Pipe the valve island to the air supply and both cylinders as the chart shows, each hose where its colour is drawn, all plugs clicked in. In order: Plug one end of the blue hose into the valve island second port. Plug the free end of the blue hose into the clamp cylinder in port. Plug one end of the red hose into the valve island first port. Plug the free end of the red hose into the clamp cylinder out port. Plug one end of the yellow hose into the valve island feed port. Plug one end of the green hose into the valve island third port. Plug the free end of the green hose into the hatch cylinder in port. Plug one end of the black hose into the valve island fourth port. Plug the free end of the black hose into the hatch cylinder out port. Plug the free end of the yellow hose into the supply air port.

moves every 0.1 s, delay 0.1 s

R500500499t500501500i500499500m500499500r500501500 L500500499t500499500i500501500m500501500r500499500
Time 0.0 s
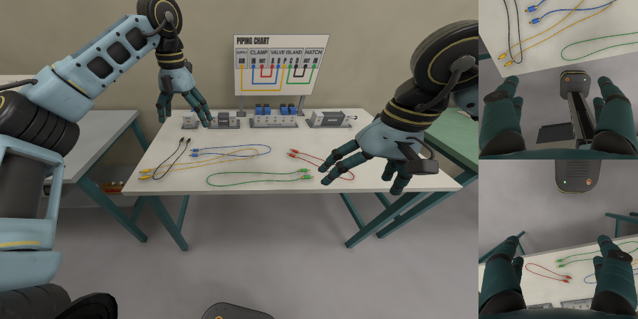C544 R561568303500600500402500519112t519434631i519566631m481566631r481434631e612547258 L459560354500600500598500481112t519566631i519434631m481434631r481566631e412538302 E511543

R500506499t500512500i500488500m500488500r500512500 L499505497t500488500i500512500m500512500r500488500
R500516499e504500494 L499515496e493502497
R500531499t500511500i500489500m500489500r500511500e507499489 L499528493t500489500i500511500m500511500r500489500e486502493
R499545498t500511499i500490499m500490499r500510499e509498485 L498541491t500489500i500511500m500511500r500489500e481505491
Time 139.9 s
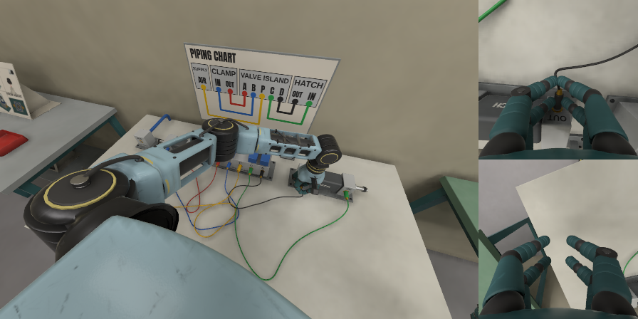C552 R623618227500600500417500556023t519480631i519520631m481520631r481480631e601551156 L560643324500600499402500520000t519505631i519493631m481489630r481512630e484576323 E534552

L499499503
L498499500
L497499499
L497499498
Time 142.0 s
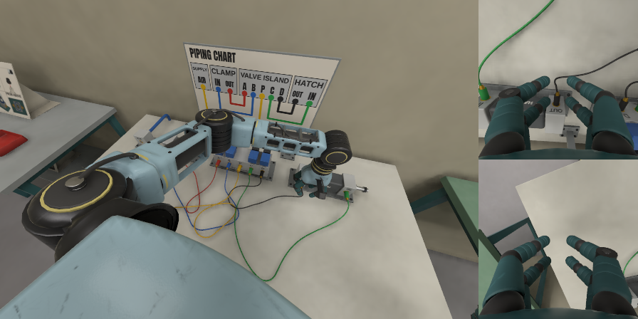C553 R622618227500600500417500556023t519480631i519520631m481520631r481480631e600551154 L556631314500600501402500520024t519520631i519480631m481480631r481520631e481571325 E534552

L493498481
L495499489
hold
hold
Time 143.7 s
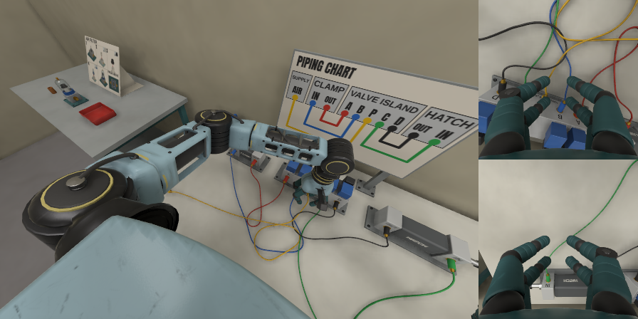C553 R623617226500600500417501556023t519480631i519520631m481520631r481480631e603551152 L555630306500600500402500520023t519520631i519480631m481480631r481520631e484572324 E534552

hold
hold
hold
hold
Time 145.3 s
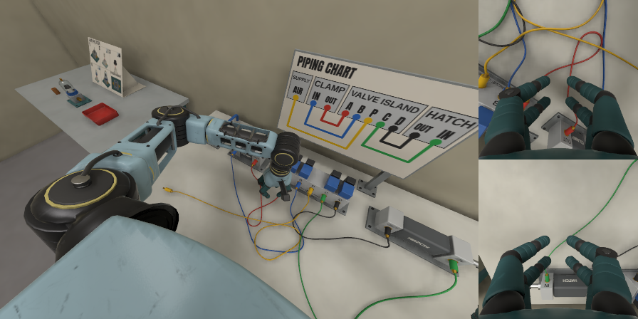C553 R623618227500600500417500556023t519480631i519520631m481520631r481480631e600551154 L524632316501600501401501488023t519520631i519480631m481480631r481520631e452573332 E534552

L430504517499478501500
L429505515500478501500
L429505512500478501500
L428505508500478501500
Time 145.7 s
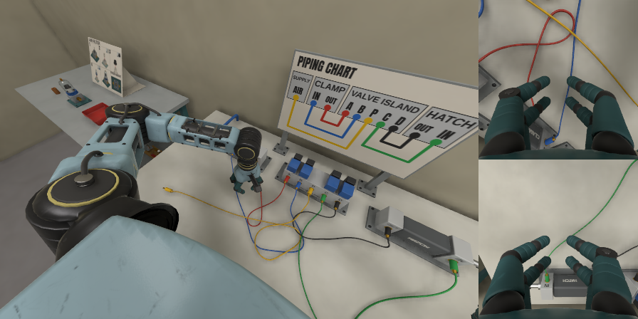C553 R623618227500600500417500556023t519480631i519520631m481520631r481480631e601551154 L501634321501600500407501463023t519520631i519480631m481480631r481520631e428569329 E534552

L428505504500478501500
L428505501499479501500
L428505500499479501500
L428505500500479500500
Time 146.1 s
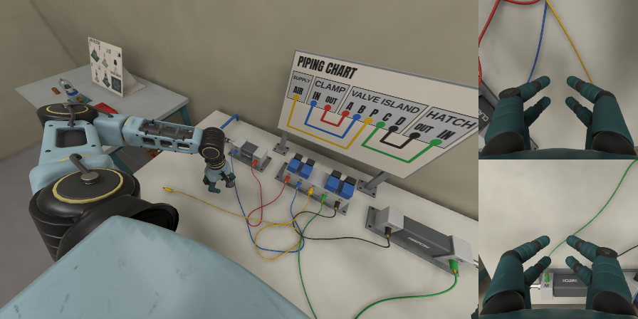C553 R623618227500600500417500556023t519480631i519520631m481520631r481480631e601551154 L476636323500600500420500440023t519520631i519480631m481480631r481520631e405561317 E534552

L428505499500478501500
L428505499500478501500
L429506500500479501500e476467447
L432508502500480500500e483475451
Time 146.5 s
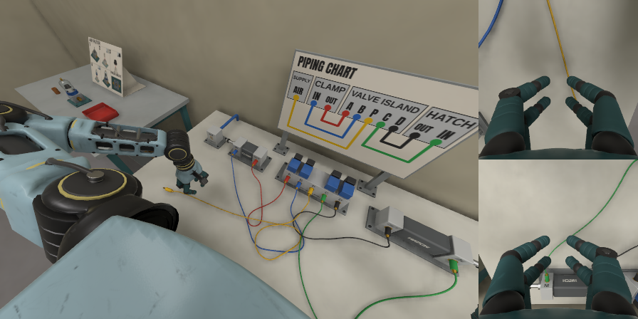C553 R623618227500600500417500556023t519480631i519520631m481520631r481480631e601551155 L452638323500600500438500422023t519520631i519480631m481480631r481520631e391549298 E534552

L438510503500481500500e490481462
L448512504500484501500e494487474
L460511504500488501500
L475508503500492501500
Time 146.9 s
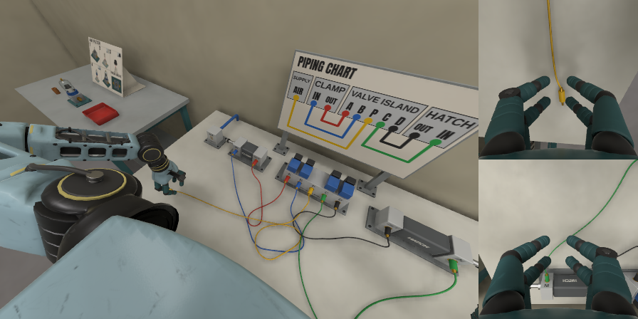C553 R623618227500600500417500556023t519480631i519520631m481520631r481480631e601551155 L432641325500600500456500410023t519520631i519480631m481480631r481520631e386541284 E534552

L487504502
hold
L498500500
hold
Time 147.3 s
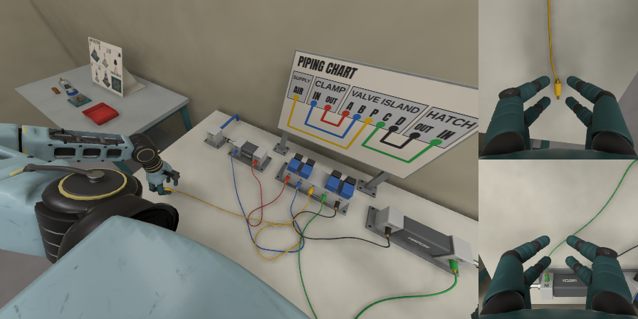C553 R623618227500600500417500556023t519480631i519520631m481520631r481480631e601551155 L427643325500600500461500408023t519520631i519480631m481480631r481520631e386540282 E534552

hold
L500500499
hold
L500503500500498500500
L501507500500495500500
L501514501500490500500
L501521502500485500500
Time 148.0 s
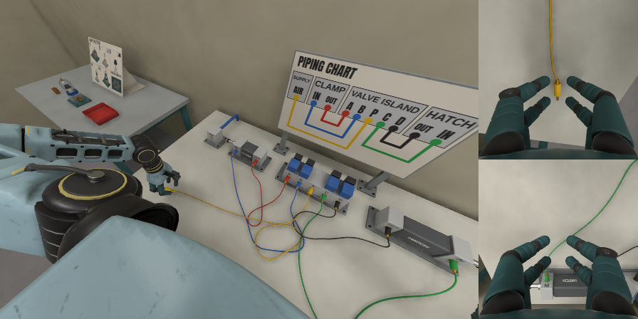C553 R623618227500600500417500556023t519480631i519520631m481520631r481480631e601551155 L427644325500600500464500407023t519520631i519480631m481480631r481520631e386540283 E534552

L500523502500486500500
L500521502500490500500
L500515500
L500509500
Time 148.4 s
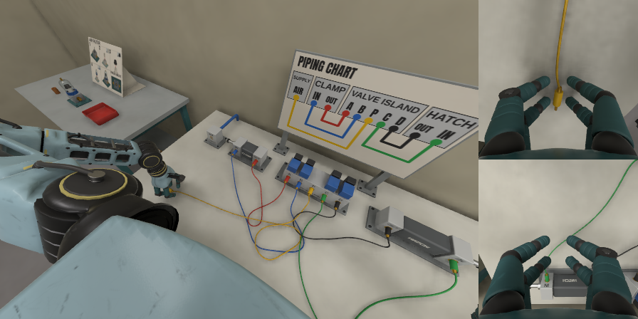C553 R623618227500600500417500556023t519480631i519520631m481520631r481480631e601551155 L427652326500600499478499403023t519520631i519480631m481480631r481520631e387544288 E534552

hold
hold
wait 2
Lt500495500i500504500m500504500r500495500
hold
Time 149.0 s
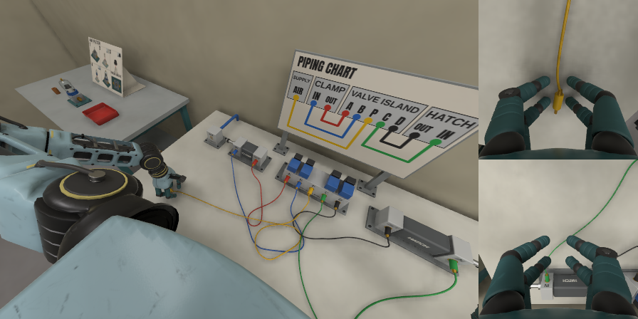C553 R623618227500600500417500556023t519480631i519520631m481520631r481480631e601551155 L427653327500600500479500402023t519520631i519480631m481480631r481520631e387545290 E534552

Li500504500m500504500r500495500
Lt500495500i500504500m500504500r500495500
Li500504500m500504500r500495500
Lt500495500i500504500m500504500r500495500
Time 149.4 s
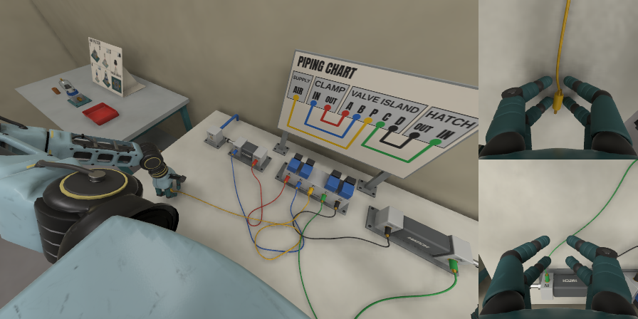C553 R623618227500600500417500556023t519480631i519520631m481520631r481480631e601551155 L427653326500600500479499402014t519515631i519484631m481484631r481515631e387545290 E534552

Lt500495500i500504500m500499500r500501500
Lt500495500i500504500m500499500r500501500
Lt500495500i500504500
Lt500496500i500504500
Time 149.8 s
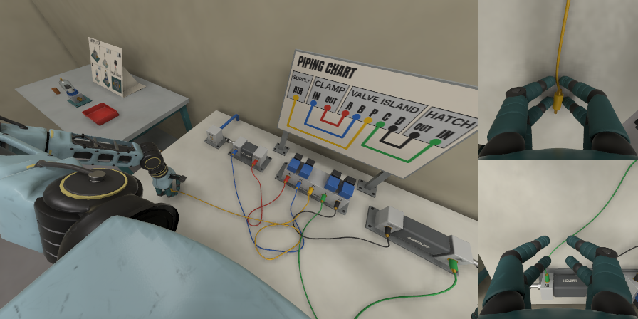C553 R623618227500600500417500556023t519480631i519520631m481520631r481480631e601551155 L427653327499600500479499402004t519508631i519489631m481485631r481514631e387545290 E534552

Lt500495500i500504500
Lt500495500i500505500
Lt500494500i500506500
Li500507499
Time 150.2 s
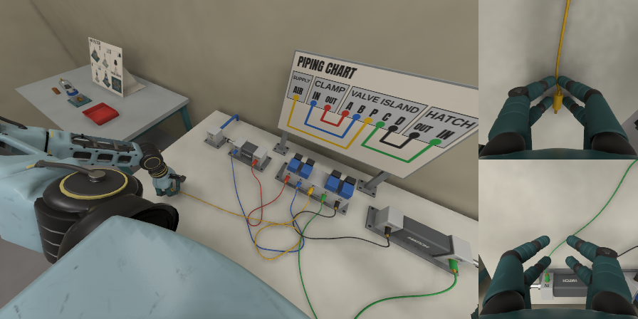C553 R623618227500600500417500556023t519480631i519520631m481520631r481480631e601551155 L427653327500600500479500402000t519506632i519490632m481484631r481515631e387545290 E534552

Lt500492496i500511495m500509497r500491497
Lt500482489i500526485m500525489r500475488
Lt500473482i500538473m500536478r500464477
Lt500471480i500540469m500537475r500462474
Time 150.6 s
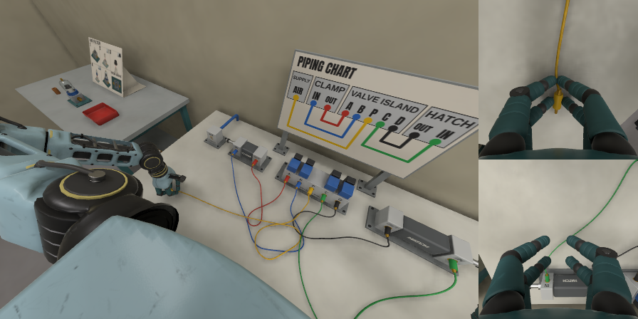C553 R623618227500600500417500556023t519480631i519520631m481520631r481480631e601551155 L427653327500600500479500402000t519505632i519490632m481487630r481512631e387545290 E534552

L499496499500501500500t500472481i500540470r500463474
L499485499500503500500
R499499500 L501472501500509500500
L503464504500519500500
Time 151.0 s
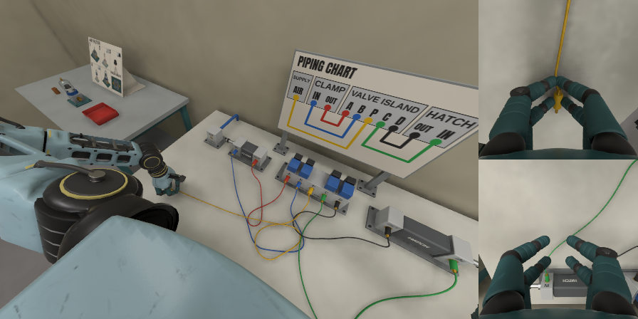C553 R623618227500600500417500556023t519480631i519520631m481520631r481480631e601551155 L427651326500600500477500403000t519502631i519492631m481488630r481511630e387544288 E534552

L507467512500529500500i500538471e498496491
L512476522500536500500
L516486532500539500500
L518494537500540500500
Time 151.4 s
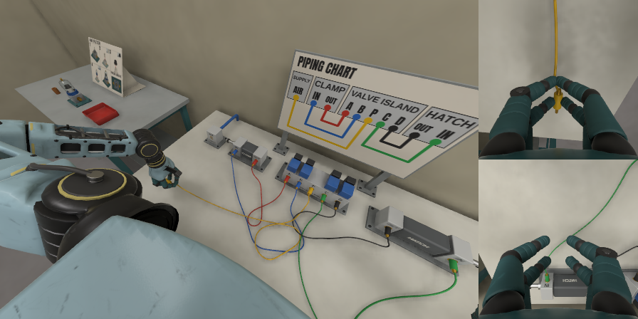C553 R623618227500600500417500556023t519480631i519520631m481520631r481480631e601551155 L430641330499600500451500413000t519502631i519492631m481488630r481511630e386542285 E534552

L519499539500540500500
L518501539500540500500
L517502539500540500500
L517502539500540500500
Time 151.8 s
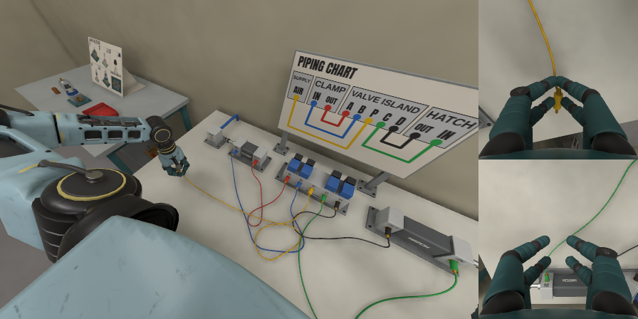C553 R623618227500600500417500556023t519480631i519520631m481520631r481480631e601551155 L436639343499600499416499445000t519502631i519492631m481488630r481511630e390547295 E534552

L517502540501540500500
L516502541501540499500
L516502542501540499500
L516502543501540499500
